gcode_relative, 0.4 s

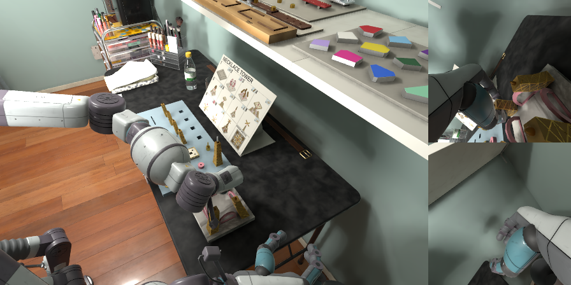R 648 -641 997, 90 31 -30, 32 -95 0, 45, tips 21 26 153, 30 91 154, 6 91 154. L 727 -319 821, 23 48 -85, -97 15 -18, 6, tips 22 -39 153, 24 -77 155, 9 -55 79. Base. Camera 372 -719 1540, 44 57 -70, 78 -63 -2

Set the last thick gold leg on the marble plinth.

T1 G91 G1 X0.0 Y0.0 Z0.0 A0.0 B0.0 C0.0 S44.7
T2 G91 G1 X0.0 Y0.0 Z-6.6 A0.0 B0.0 C0.0 S0.0
